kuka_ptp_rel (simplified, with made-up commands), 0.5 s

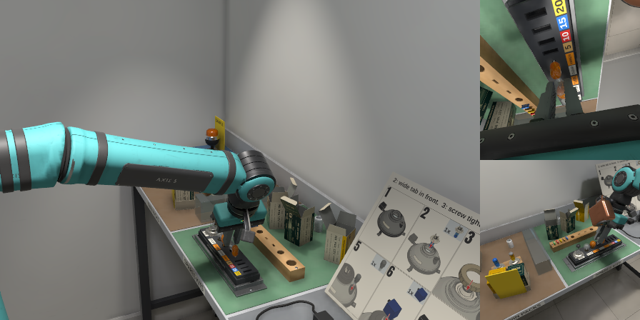R joints -16 -10 116 27 72 -92, 514 226 67, -7 43 -90, -99 -16 0, 14. Camera 287 -698 636, 24 90 -36, 97 -25 2

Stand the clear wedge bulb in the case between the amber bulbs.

PTP_REL {A1 -0.03, A2 0.20, A3 1.11, A4 0.20, A5 -1.19, A6 -0.60}
GRIP(12.5)
